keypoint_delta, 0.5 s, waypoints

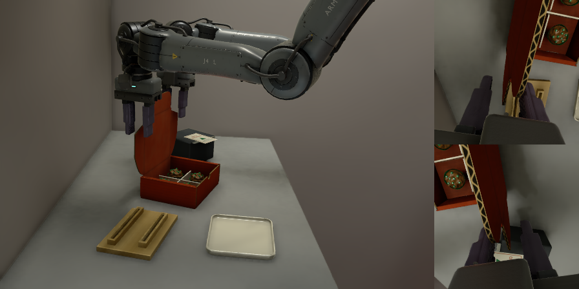R -99 295 1199, 0 100 -5, -95 1 31, 34. L -163 294 1005, 2 100 4, 95 -1 -32, 36. Base. Camera 475, 2 30 95, 100 -6 0

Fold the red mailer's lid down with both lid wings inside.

R500504500468500511532500489 L500505500465500512533499490 B500500500
